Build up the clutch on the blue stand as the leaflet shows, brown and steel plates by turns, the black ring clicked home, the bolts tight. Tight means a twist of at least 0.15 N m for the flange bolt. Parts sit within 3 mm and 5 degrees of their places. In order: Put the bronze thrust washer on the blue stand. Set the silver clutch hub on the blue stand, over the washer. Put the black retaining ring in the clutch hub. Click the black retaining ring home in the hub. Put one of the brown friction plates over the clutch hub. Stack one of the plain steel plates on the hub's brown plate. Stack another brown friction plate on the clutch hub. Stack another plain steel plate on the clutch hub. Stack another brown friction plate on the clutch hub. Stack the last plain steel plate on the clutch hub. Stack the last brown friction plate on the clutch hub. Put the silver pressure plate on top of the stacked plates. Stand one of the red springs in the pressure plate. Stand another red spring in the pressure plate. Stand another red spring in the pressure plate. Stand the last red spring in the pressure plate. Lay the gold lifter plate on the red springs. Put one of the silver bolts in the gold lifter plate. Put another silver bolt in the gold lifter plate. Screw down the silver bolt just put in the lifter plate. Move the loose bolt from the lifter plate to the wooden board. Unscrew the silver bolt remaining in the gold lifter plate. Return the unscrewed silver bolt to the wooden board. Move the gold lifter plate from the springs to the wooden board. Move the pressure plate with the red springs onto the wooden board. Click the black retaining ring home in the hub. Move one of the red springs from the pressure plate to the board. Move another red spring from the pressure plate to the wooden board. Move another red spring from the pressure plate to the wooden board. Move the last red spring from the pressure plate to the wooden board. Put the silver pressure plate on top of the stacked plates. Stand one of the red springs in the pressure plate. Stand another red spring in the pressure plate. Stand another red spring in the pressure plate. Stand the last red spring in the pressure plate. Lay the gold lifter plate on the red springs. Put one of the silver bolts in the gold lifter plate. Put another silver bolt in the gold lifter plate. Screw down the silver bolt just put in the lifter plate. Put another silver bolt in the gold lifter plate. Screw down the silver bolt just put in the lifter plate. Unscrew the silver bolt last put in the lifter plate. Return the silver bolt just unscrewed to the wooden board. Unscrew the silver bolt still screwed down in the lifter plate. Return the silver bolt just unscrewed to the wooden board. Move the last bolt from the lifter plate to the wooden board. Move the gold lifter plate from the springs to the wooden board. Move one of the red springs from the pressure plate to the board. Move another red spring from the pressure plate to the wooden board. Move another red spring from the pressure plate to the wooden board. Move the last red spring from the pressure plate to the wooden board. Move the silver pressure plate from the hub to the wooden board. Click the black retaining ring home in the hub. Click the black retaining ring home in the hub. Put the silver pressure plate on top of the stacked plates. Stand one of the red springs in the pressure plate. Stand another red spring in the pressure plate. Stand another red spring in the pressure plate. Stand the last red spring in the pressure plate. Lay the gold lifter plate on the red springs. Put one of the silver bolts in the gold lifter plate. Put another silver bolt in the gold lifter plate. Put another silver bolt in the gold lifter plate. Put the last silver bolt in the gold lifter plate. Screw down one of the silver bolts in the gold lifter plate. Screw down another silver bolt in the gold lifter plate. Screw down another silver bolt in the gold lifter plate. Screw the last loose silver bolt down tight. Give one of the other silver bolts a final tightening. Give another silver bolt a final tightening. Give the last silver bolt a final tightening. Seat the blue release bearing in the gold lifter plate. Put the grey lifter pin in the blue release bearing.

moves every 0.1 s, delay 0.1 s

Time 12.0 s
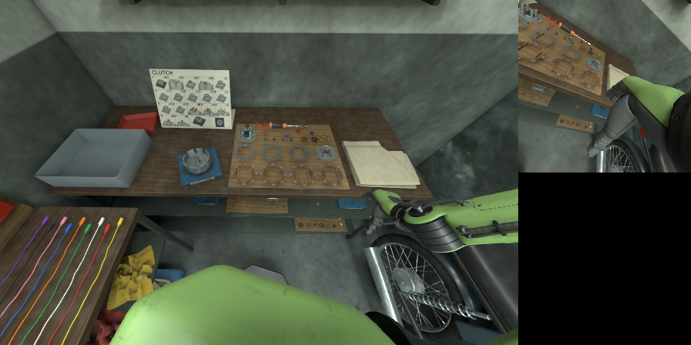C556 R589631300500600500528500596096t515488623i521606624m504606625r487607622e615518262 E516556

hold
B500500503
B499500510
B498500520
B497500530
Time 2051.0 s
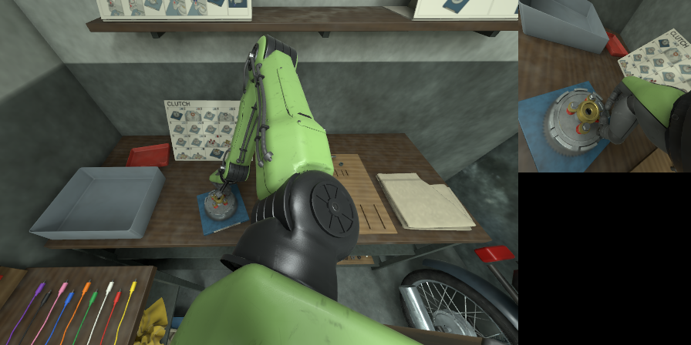C552 R466652343506600496421507561005t518532607i518562608m507543574r490540566e512540355 E434552

R499500500497484503500
R500500500498484505500
R500500499500484506500
R500500499503484505500
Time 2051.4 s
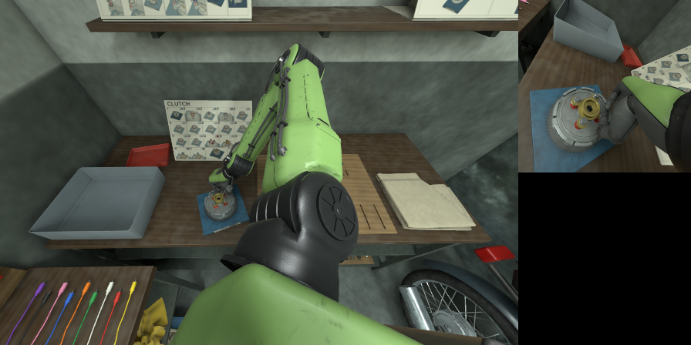C552 R466653343504600494408506540005t518532607i518562608m507543574r490540566e528545355 E434552

R499500499505484503500
R499500499506484500500
R499500499507485499500
R499500499507485499500
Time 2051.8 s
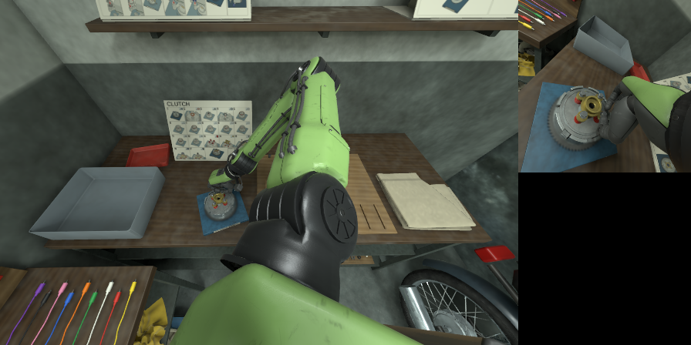C552 R465653342500600501401500516005t518532607i518562608m507543574r490540566e536549354 E434552

R500499499506486499500
R500499499504491499500
hold
hold
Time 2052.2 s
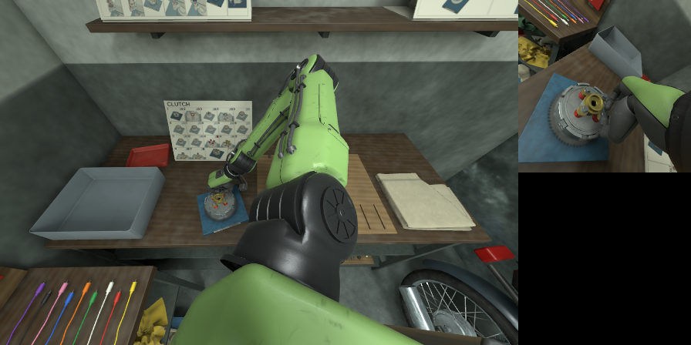C552 R465653342501600510400501497005t518532607i518562608m507543574r490540566e535549354 E434552

Rt500504499i501496500
Rt500505499i501495500
Rt500504500
Ri500495500
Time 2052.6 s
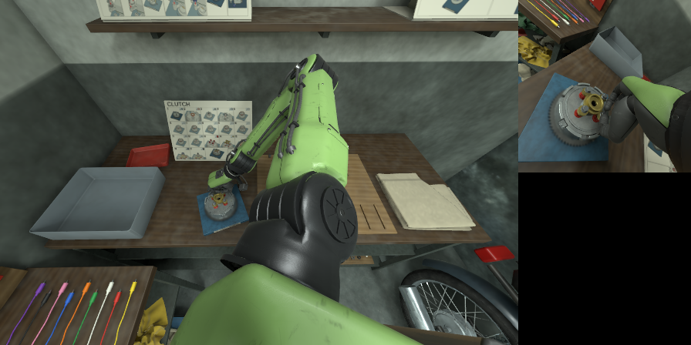C552 R466653342501600510400501497001t518535606i519559608m507543574r490540566e535548354 E434552

Rt500497500i500495500
Rt500499499i500498499
Rt500503497i501496497m500500498r500500497
Rt501507496i502494495m500500497
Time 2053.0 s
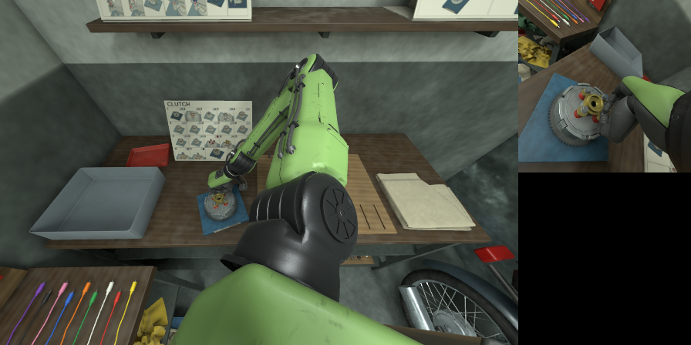C552 R465652342501600510400501497000t518534606i519556609m507543574r490540566e535548354 E434552

Rm500500497r500500497
Rt500507497i501492496m500500497r500500497
Rt500507497m500500497
Rm500500497r500500497
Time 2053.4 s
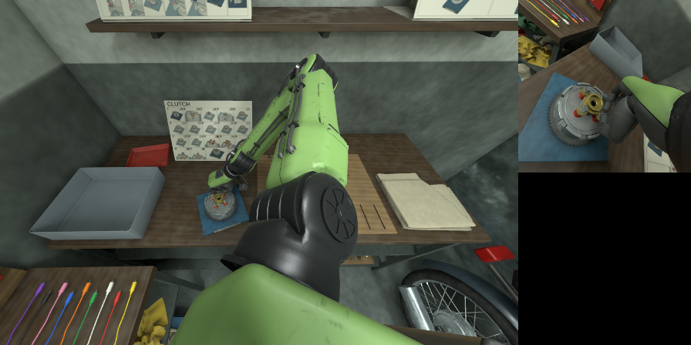C552 R466653342501600510400501497000t518535606i519556608m507543570r490540562e535548354 E434552

R500501500500501500500m500500497r500500497
R500501500497506501500
R501500500494512501500m500500497r500501497
R501500501493515501500
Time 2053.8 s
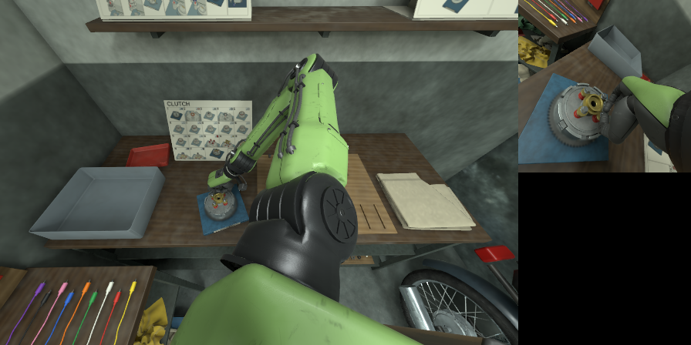C552 R465652343501600508400501501000t518535606i519556608m507543567r490541559e535549354 E434552

R501501501493516501500
R501501500494516501500m500501498r500501499
R501500500494515499500
R501500500496515496500
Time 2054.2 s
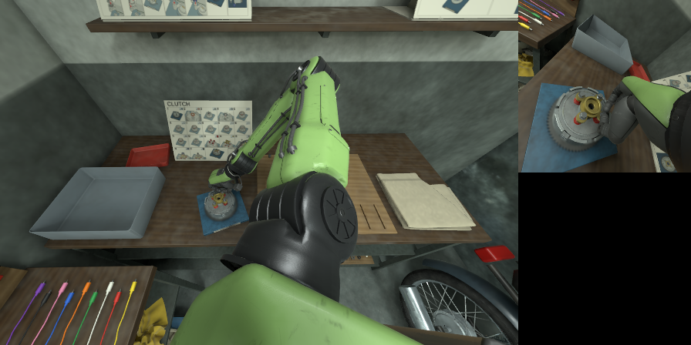C552 R466652343500600498403500524000t518535606i519556608m507544564r490542556e536549354 E434552

R500501500498516494500
R500500500500516494500
R501500499502516496500
R501500500503516498500
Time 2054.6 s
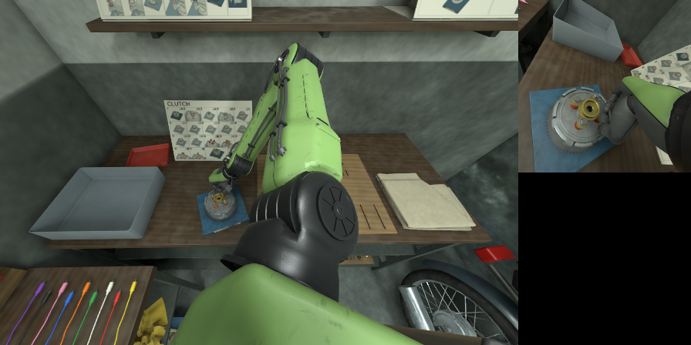C552 R466653343506600494411508546000t518535606i519556608m507544563r490542556e523543355 E434552

R501500500504515499500
R501500499503515501500
R500500499502516503500
R501501500499515504500
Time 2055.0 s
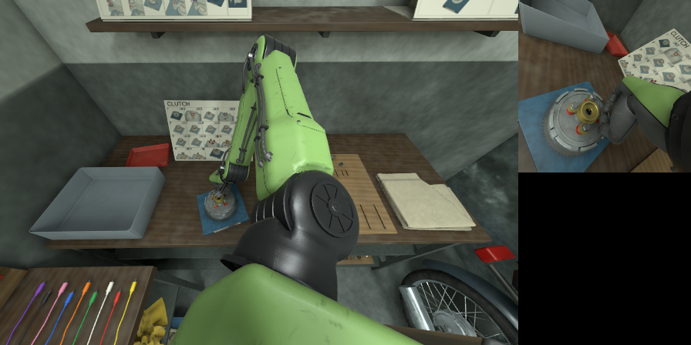C552 R466652343505600497425506565000t518535606i519556608m507544563r490542556e509540355 E434552

R501501500496515505500
R502501500495515506500
R501501500494514506500t500506497i501494497m500501500r500501500
R501501500496509504500t500502499i500498499m500501500r500501500
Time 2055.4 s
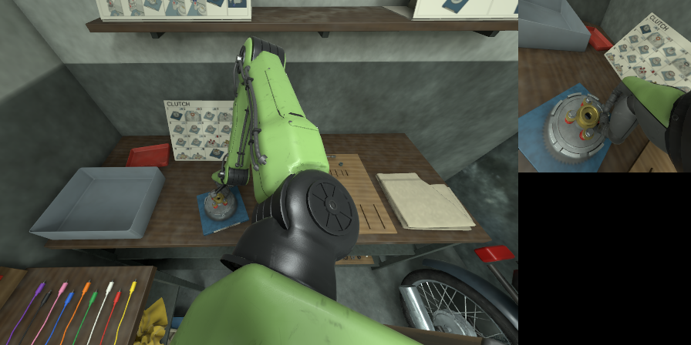C552 R466653342496600493441504581000t518535606i519555608m507544563r490542556e504540354 E434552

Rt500499500i500501500m500499500r500499500
Rt500498500i500502500m500499500r500499500
Rt500495501i499504500
Rt500497500
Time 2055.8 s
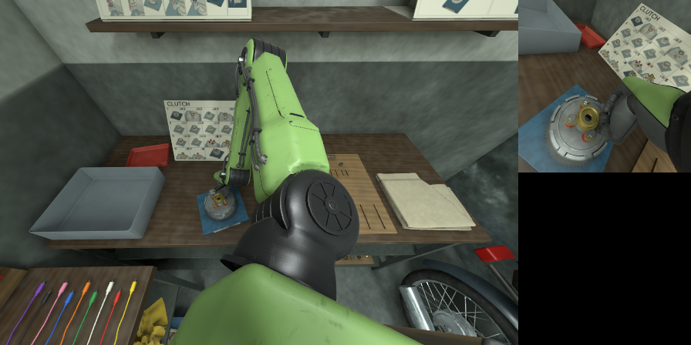C552 R466653342492599490448505585001t518535606i519556608m507544563r490542556e505541355 E434552

Rt500499500i499504500m500500505r500499504
Rm500499507r500499505
Rm500499507r500499505
Rm499500506r500499506
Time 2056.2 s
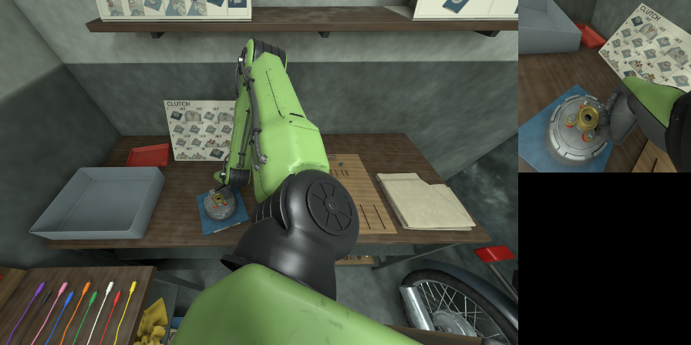C552 R466653342492599490448505585005t518532606i518561608m507543567r490541559e505541355 E434552

hold
Rm500500502r500500504
Rm500500502
hold
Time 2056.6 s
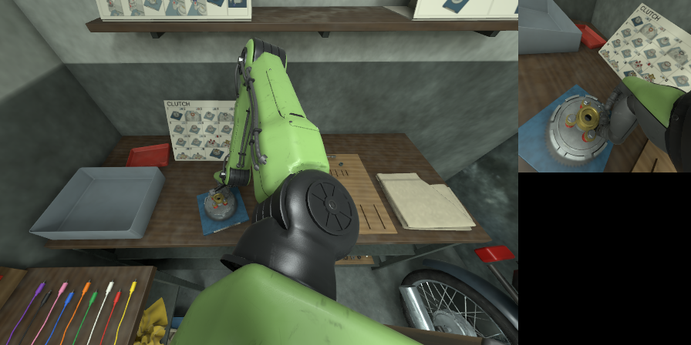C552 R466653342492599490448505585005t518532606i518562608m506543573r490540565e505541355 E434552

R499499499501496498500
R499499499503492497500
R499500499504491496500
R499500500504491496500
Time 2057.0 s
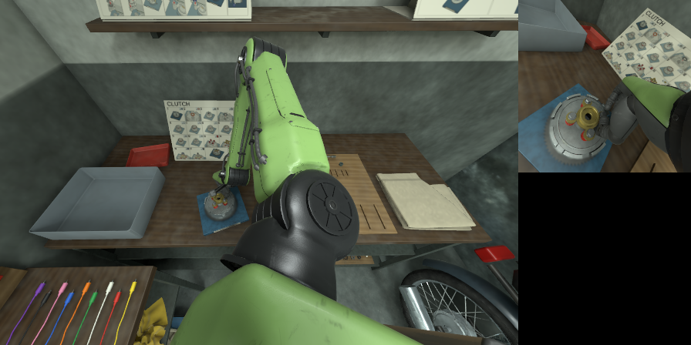C552 R466653342496600492442504581005t518532606i518562608m506543574r490540566e505540354 E434552

R499500500504488495500
R499499499503484494500
R500499500501483495500
R500500500498483497500
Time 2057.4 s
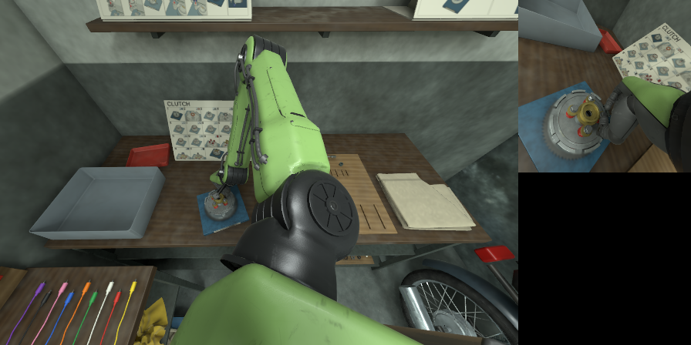C552 R466653342505600497427506568005t518532606i518562608m506543574r490540566e505539354 E434552

R500500500496482500500
R500500500496482502500
R500500500497483504500
R500500499498483505500
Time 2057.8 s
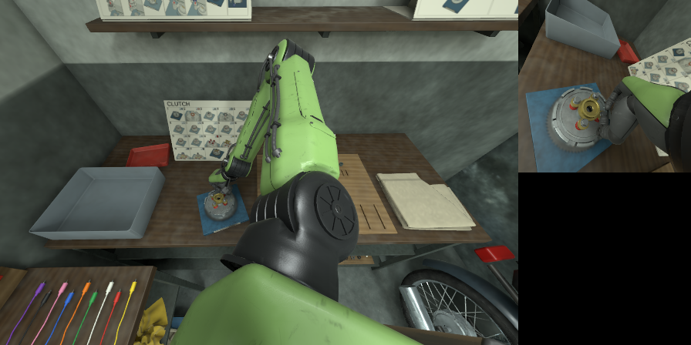C552 R466653342506600494412508546005t518532606i518562608m506543574r490541566e520542355 E434552

R499500499501483506500
R499500499504483505500
R499500500507483503500
R499500499508483500500
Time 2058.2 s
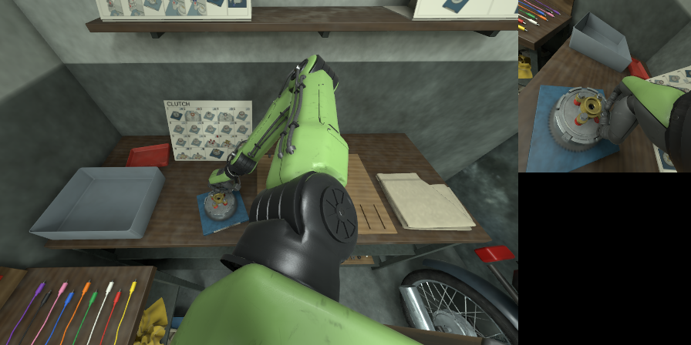C552 R466653342500600498402501522005t518532606i518562608m506543574r490540566e535549354 E434552

R499500499508483499500
R499500499507484498500
R500499499504490499500
hold
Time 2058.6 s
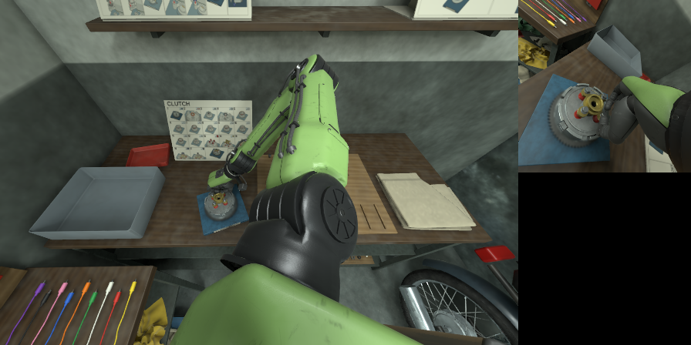C552 R465652342501600509400501498005t518532606i518562608m506543574r490541566e535549354 E434552

hold
Rt500504500i501495500
Rt500505500
Ri501495500
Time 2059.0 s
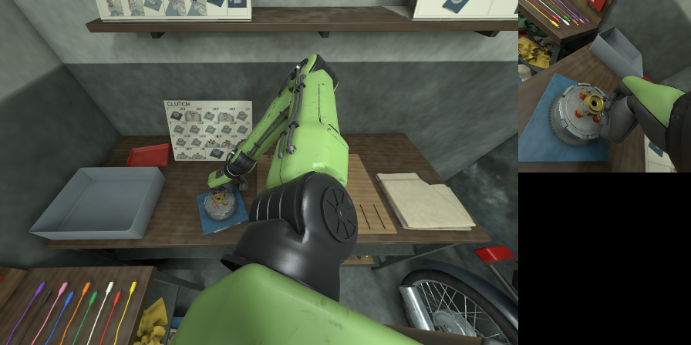C552 R465653342501600509400501497002t518534606i518560608m506543574r490540566e535549354 E434552

Ri500495500
Rt500497500i500495500
Rt500498499i500498499
Rt501502498i501496497m500501499r500500499
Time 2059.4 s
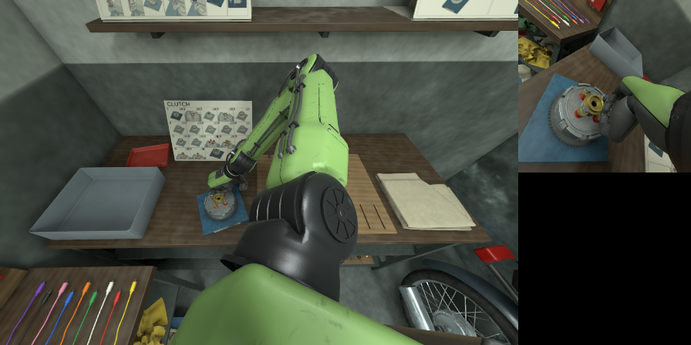C552 R465652342501600509400501497000t517535607i518555609m506543574r490540566e535549354 E434552

Rt501506497i502494495m500500497r500500497
Rt501507497i502493495m500500497
Ri501492495m500500497r500500497
Rt500507497m500500497r500500497
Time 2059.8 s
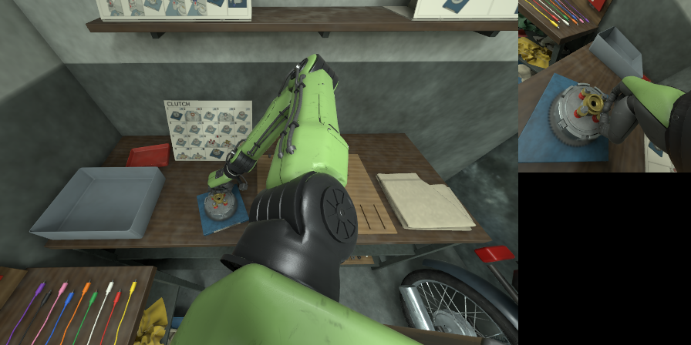C552 R465653342501600509400501497000t518535606i520556608m506543571r490541563e535548354 E434552

Rm500500497
R500500500500501500500m500500497r500500497
R501500500497506501500
R501501501494512501500m500500497r500501497
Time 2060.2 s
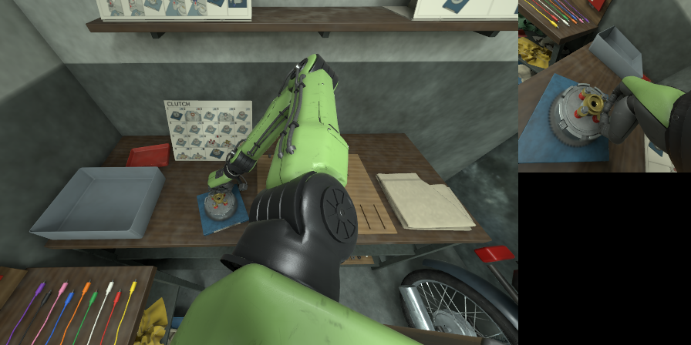C552 R465653342501600508400501499000t518535606i519556608m506543568r490541560e535548354 E434552

R501500501493516501500
R501500501493516501500m500500497r500501498
R501501501494516500500
R501500500494516498500m500501498r500501498
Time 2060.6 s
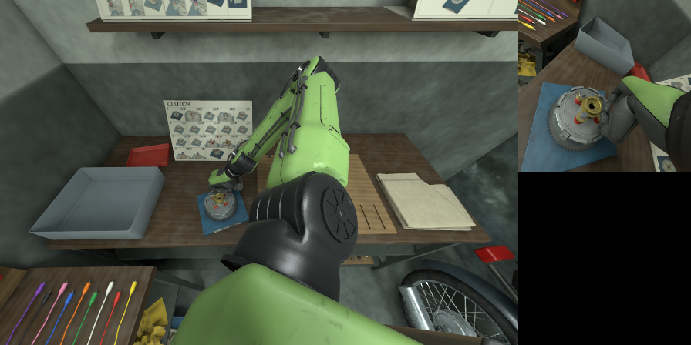C552 R466653342500600498402500521000t517535606i519556608m506543564r490542557e536549354 E434552

R501500500496516495500
R501500500499516494500
R501500500502516495500
R501500499503516496500
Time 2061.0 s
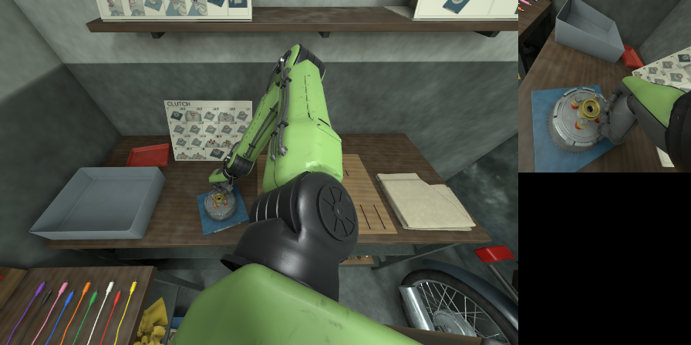C552 R466653342505600493410508544000t518535606i519555608m506544563r490543556e527544355 E434552

R501500500503517498500
R501500499504517500500
R501500499503516502500
R501500499501515504500
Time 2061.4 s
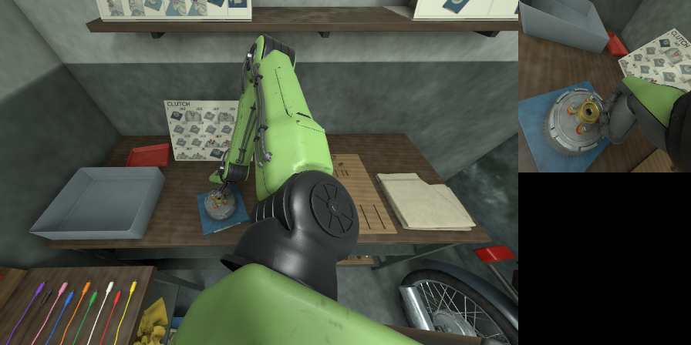C552 R466653342506600497424506565000t518535607i519556608m506544563r490543556e510540355 E434552

R502500500498516506500
R502500500496515506500t500506497i501494497
R501500500497509504500t500502499i500498499
Rt500499500i500501500
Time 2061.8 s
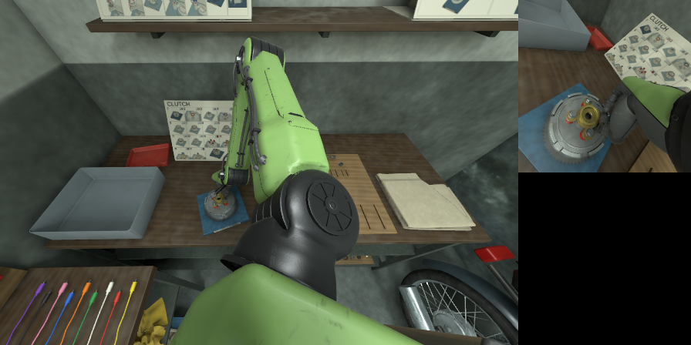C552 R466653342497600493440504580000t518535606i519556608m506544563r490543556e504540354 E434552

Rt500497500i500502500
Rt500496500i499504500
Rt500498500i499505500m500500502r500499502
Rm500500506r500499505
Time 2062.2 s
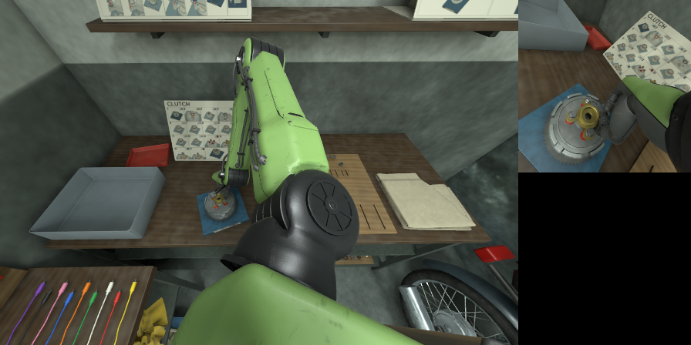C552 R466653342497600493441504581004t518532606i518558608m506544563r490543556e504540354 E434552

Rr500499505
Rm500500506r500499506
Rm500499505r500499505
Rr500499505
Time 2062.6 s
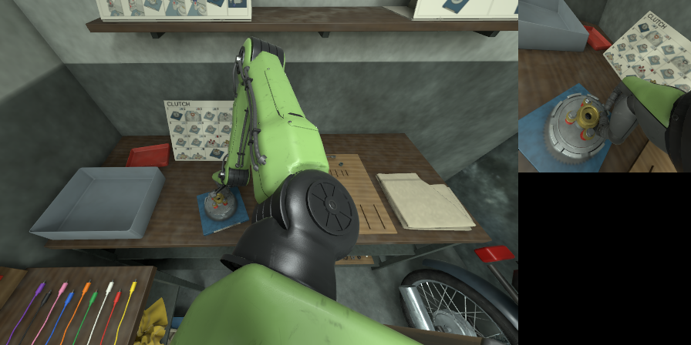C552 R466653342497600493441504581005t518533606i518562608m506544570r490541562e504540354 E434552

Rm500500503
hold
R500500499500499500500
R500500499502493497500m500500501
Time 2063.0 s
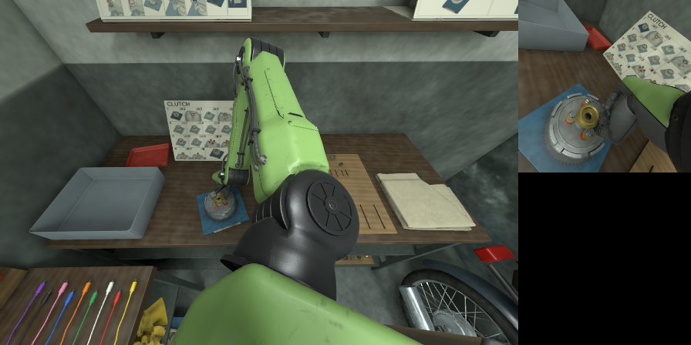C552 R466653342497600493441504580005t518532606i518562608m506544573r490540566e504540354 E434552

R499500499504487494500
R499500500503484494500
R499500500500484495500
R500500500498484497500
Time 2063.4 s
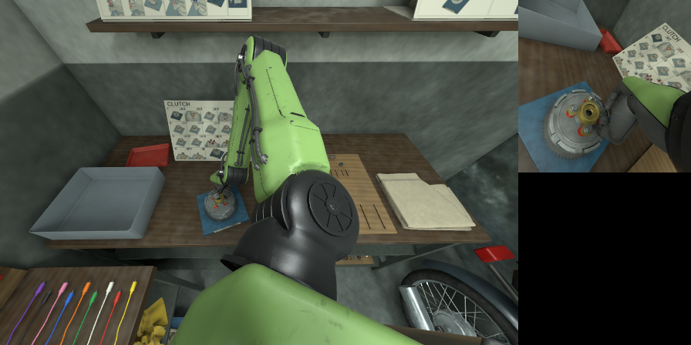C552 R466653342505600497427506568005t518532606i518562608m506543574r490540566e505539354 E434552

R500500500497484499500
R500500500496484501500
R499500500497484503500
R499500500498484505500
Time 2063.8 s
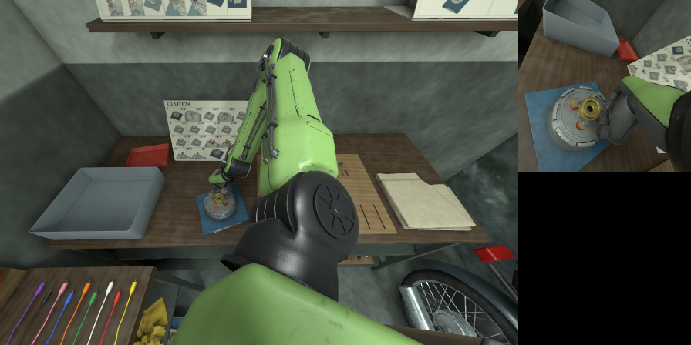C552 R466653342507600494413509548005t518532606i518562608m506543574r490540566e518541355 E434552

R500500500499484506500
R500500499502484505500
R500499499504484504500
R499499499505484502500
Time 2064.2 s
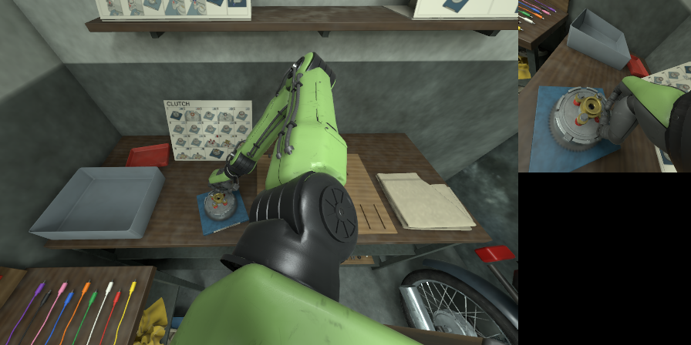C552 R466653342501600496403502525005t518532606i518562608m506543574r490540566e533548354 E434552

R499500499506484500500
R499500499507484499500
R499500499507486499500
R500500499504491499500
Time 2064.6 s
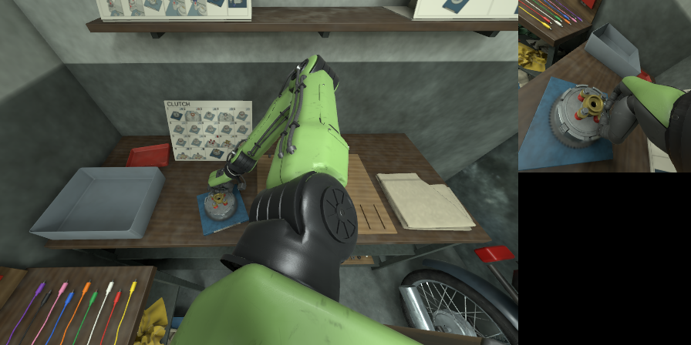C552 R465653342501600505400501502005t518532606i518562608m506543574r490540566e535549354 E434552

hold
R500500500
Rt500504500i501495500
Rt500505500
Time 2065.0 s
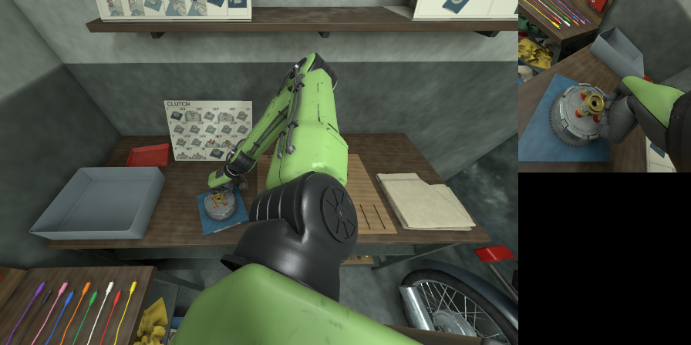C552 R466653342501600508400501496005t518532606i518561608m506543574r490540566e534548354 E434552

Ri501494500
Rt500501500i501494499
Rt500498500i500498499
Rt500501498i500496497m500500499r500500499
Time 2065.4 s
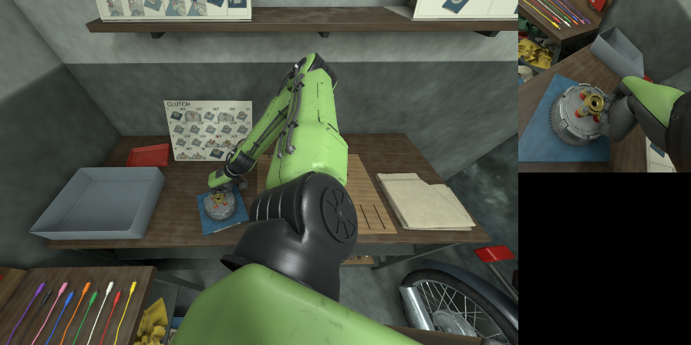C552 R465653342501600508400501497000t518535607i519556609m506543574r490540566e534548354 E434552

Rt500503498m500500497r500500497
Rt501506497i501494497
R501500500500501500500m500500497r500500497
R500500500497506501500t501506497i502493496m500500497r500500497
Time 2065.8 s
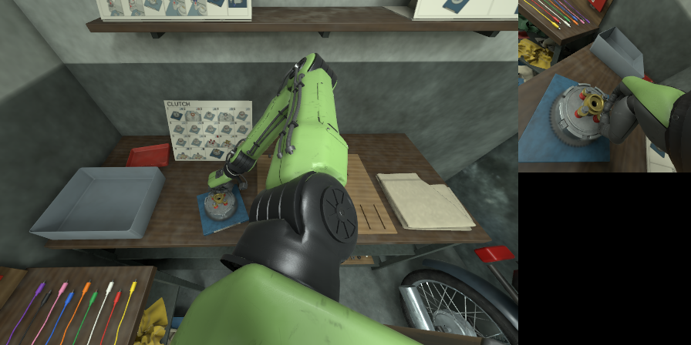C552 R465653342501600507400501497000t518535606i519556608m506543571r490540563e534548354 E434552

R500500500494512501500t500507497i501492496m500500497
R501501501493515501500m500500497r500500497
R501501500494516501500t500508496i501492495m500500497r500500497
R501501500495516499500
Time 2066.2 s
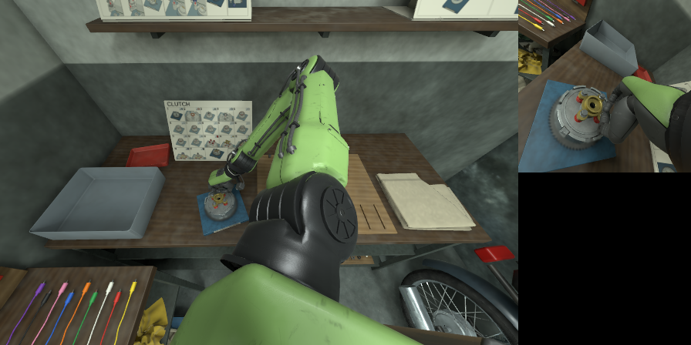C552 R466653342500600499401501514000t518535606i518556608m507544568r490540560e536549354 E434552

R501501501495516497500m500500497r500501498
R501500501497515495500
R501500500499515494500
R501500500501516495500m500501498r500501499
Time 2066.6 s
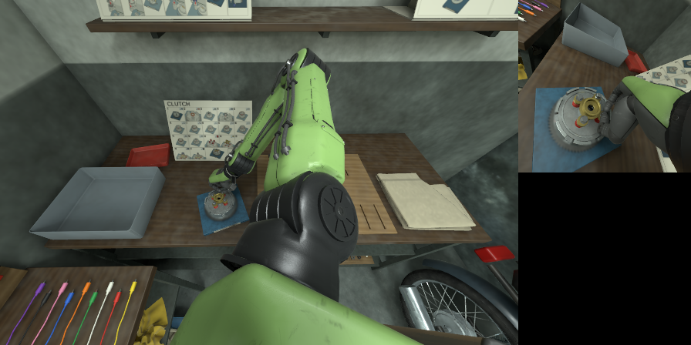C552 R466653342504600493407507537000t518536606i519556608m507544565r490541557e530546355 E434552

R501500499503516497500
R501500499504516498500
R501500500504516499500r499501499
R501500500503515501500
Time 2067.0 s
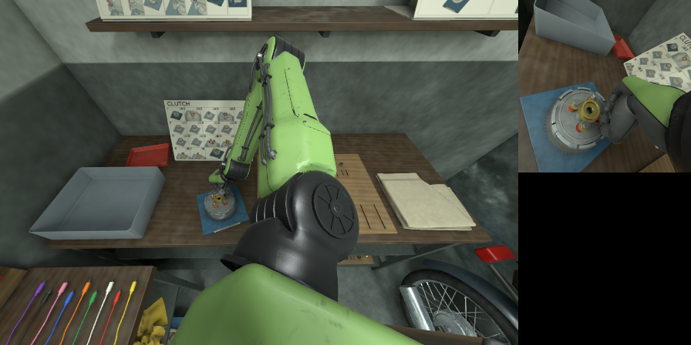C552 R466653342507600496419508558000t518535606i519556608m507545563r490542557e515540355 E434552

R501500499501515503500
R501500500498515505500
R502500500496515506500
R502500500495515506500
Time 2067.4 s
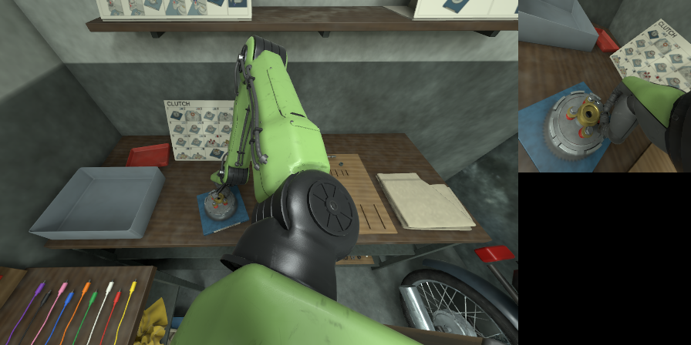C552 R466653342500600494434505575000t517536606i519556608m507545563r489543556e505540354 E434552

R501501500495514506500t500506497i501493497
R501501500496509504500t500502499i500498499
Rt500499500i500501500
Rt500497500i500502500
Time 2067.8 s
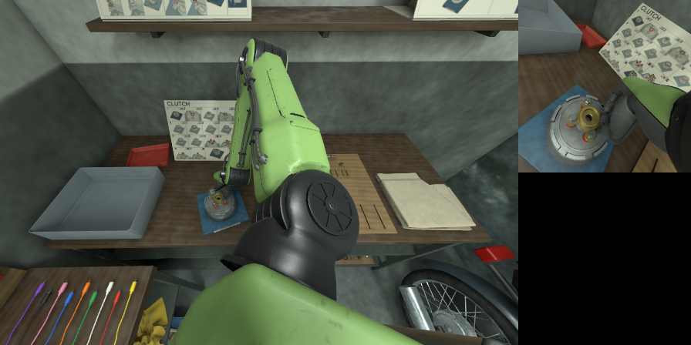C552 R466653342492599489448505585000t517536606i518556608m507545563r489543556e506541355 E434552

Rt500495502i499504500
Rt500498500
Ri499503500m500499503r500499503
Ri500502500m500499507r501498506
